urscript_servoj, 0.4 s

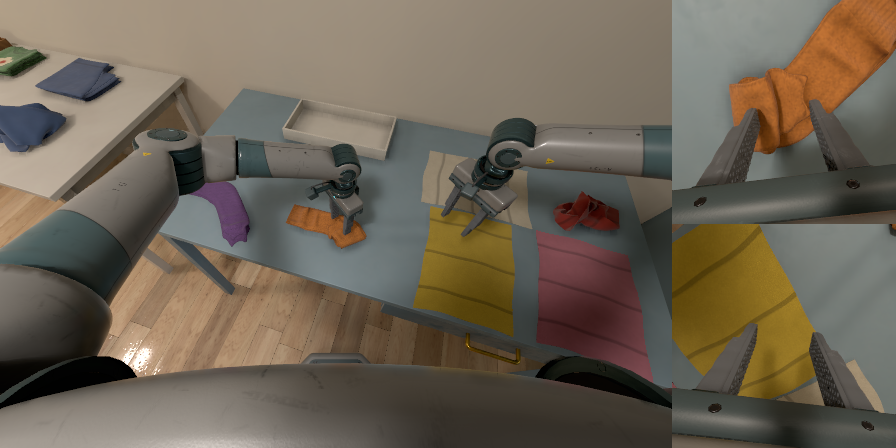R joints 86 57 -108 119 -103 72 -59, 502 -314 988, 1 0 -100, 84 55 1, 60. L joints 70 11 -101 85 70 -74 21, 572 -16 870, 1 1 -100, 84 54 2, 57. Torso joints 873. Base. Head 0 58. Camera 126 -2 1583, 53 0 -85, 0 -100 0
servoj([1.4929, 1.0019, -1.8817, 2.0700, -1.8054, 1.2587, -1.0349]) # right
rq_move(135) # right
servoj([1.2160, 0.1944, -1.7603, 1.4778, 1.2151, -1.2993, 0.3742]) # left
rq_move(141) # left
set_torso([0.873])
set_base([0.000, 0.000, 0.0000])
set_head([0.0004, 1.0115])

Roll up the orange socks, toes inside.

servoj([1.2372, 0.1450, -1.8176, 1.5894, 1.0779, -1.3838, 0.5723]) # left
set_head([0.0023, 1.0109])
